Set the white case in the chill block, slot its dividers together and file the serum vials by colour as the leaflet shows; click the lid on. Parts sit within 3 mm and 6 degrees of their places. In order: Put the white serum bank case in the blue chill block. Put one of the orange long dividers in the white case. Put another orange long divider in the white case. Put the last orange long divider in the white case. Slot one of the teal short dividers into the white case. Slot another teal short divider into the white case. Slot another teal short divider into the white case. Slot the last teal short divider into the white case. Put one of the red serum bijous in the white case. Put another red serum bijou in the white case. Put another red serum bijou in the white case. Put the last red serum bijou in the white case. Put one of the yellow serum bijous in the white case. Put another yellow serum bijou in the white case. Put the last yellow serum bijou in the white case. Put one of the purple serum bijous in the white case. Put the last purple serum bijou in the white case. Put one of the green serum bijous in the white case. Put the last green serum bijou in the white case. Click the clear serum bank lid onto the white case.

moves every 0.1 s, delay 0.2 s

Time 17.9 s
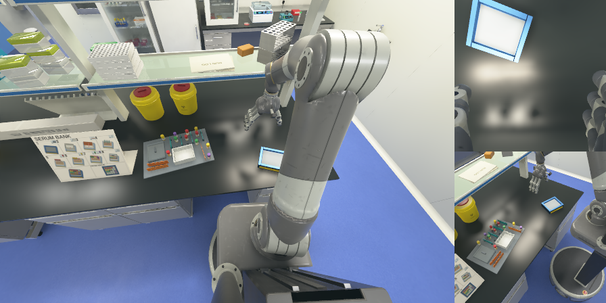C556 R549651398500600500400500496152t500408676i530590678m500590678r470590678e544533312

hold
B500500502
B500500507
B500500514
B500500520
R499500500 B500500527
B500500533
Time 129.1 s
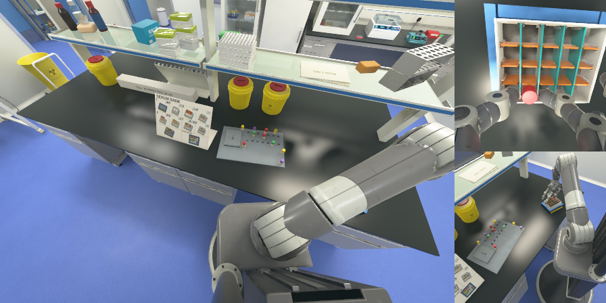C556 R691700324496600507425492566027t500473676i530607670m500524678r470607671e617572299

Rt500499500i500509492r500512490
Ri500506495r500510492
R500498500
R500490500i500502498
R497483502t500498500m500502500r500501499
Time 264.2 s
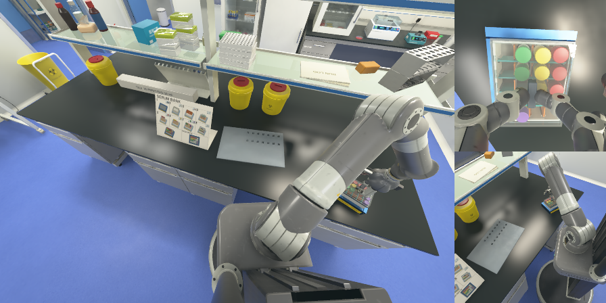C556 R680695321503600503567496574005t500487674i530600675m500516677r470599675e599567321

R499497501
R499493501
hold
R500496500
hold
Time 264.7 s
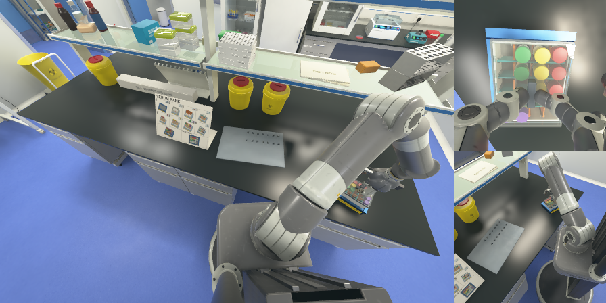C556 R679694321503600503567496575006t500486675i530600675m500515677r470599675e598566320

hold
hold
R500495500
R500492500
R500496500
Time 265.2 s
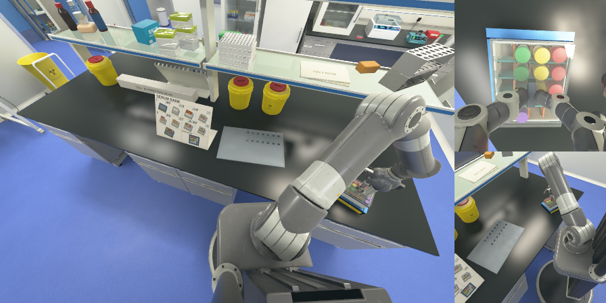C556 R679693321503600503567496574006t500486675i530600675m500515677r470599675e598565320

R500503499
R500505499
R500505500
R499505500
R499506500
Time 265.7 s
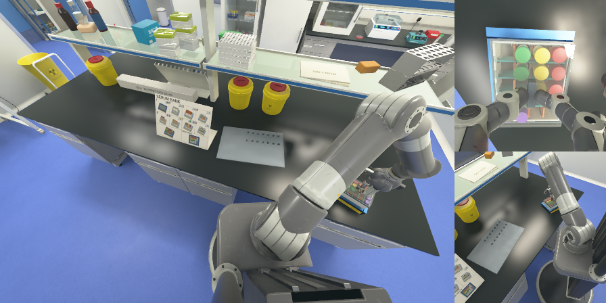C556 R679694321503600503567496574006t500486675i530600675m500515677r470599675e598565320

R499507500
R499509501
R499512501
R499515501
R500515501
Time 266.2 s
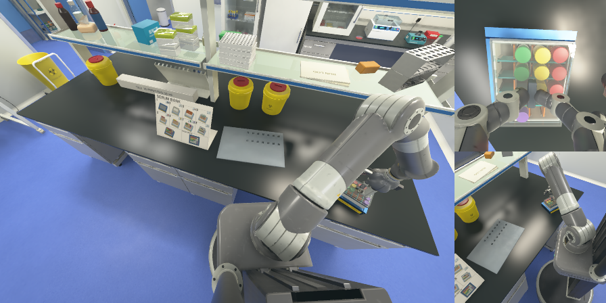C556 R680695321503600503567496574005t500487674i530600675m500516677r470599675e599567321

hold
R500511501
R500507501
R499503501
R499499501
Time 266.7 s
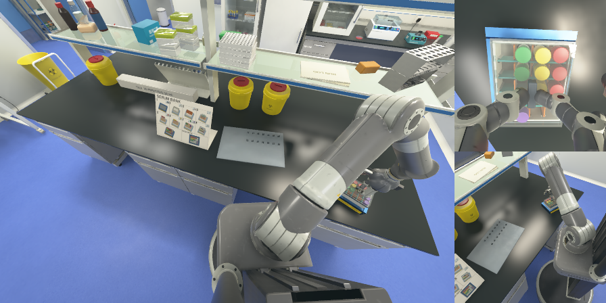C556 R680695321503600503567496574005t500487674i530600675m500515677r470599675e599567321

R499495501
R499493500e496498502
R500494500
R500497500
hold
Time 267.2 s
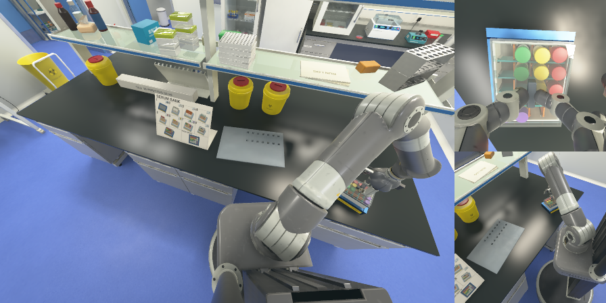C556 R679693321503600503567496575006t500486675i530600675m500515677r470599675e598565321

hold
hold
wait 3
R500502500
R500507500t500514494m500479491
Rt500505498m500493497
